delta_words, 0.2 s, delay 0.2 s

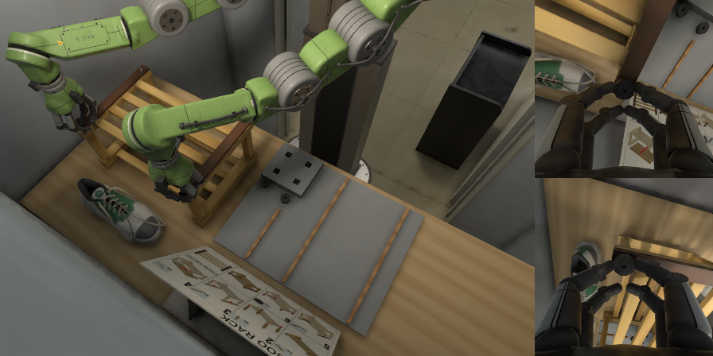R -533 808 638, 1 100 0, 33 0 95, 24, tips 18 -19 146, 18 20 147, -18 11 143, -18 -11 143. L -239 808 423, 1 100 -1, 98 -1 -22, 23, tips 19 20 147, 18 -19 146, -18 -7 143, -18 8 143. Base. Camera 1024, -4 87 49, 100 4 0

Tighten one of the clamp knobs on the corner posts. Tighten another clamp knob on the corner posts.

R left 12 near 11 cw 54 close 16t500512496i500483494m500495498r500505498 L left 12 away 10 cw 54 close 14t500495499i500505499m500492503r500508503 B500500500
